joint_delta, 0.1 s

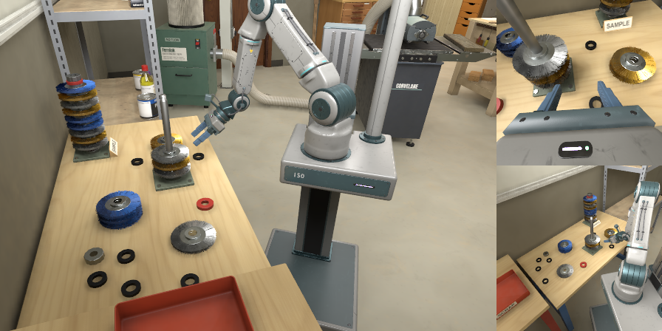R joints 119 42 7 128 119 42 9, -8 -499 115, 38 -67 -63, -87 -49 0, 70. Torso joints 509. Base. Camera 1102 28 730, -82 -23 -52, -28 96 1

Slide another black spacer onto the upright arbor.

R509567478453503517485500 B500500500
